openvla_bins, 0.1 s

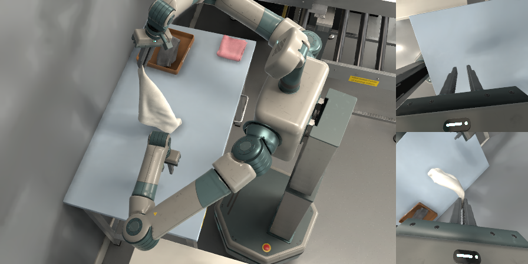R -210 -256 1583, -35 51 78, -86 15 -49, 6. L -130 156 1761, 4 47 88, -96 -24 17, 30. Base. Camera 2609, -4 -47 -88

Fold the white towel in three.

131 129 108 125 129 138 14 128 128 128 128 128 128 60 128 128 128
